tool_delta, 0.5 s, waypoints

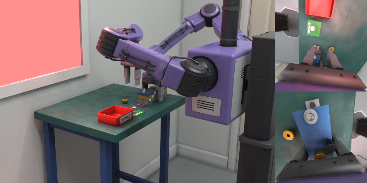R 76 520 1642, 0 100 0, 83 0 -56, 76. L -21 411 1535, 0 100 0, -83 0 56, 42. Base. Camera 538, 0 29 96, 100 -1 0

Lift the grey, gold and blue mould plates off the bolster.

R500500504500500500500 L501500499 B500500500
